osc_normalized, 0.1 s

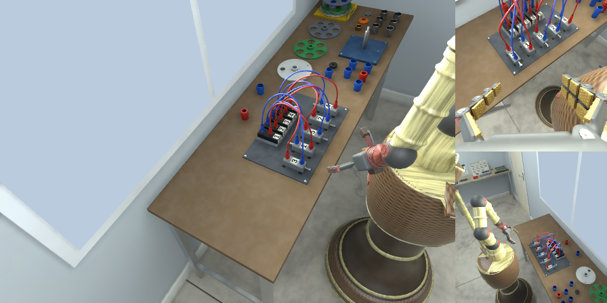R 297 76 1049, 38 -43 -82, -77 -64 -2, 132. Base. Camera 378 822 2012, 27 -57 -78, -95 -30 -11

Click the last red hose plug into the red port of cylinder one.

done
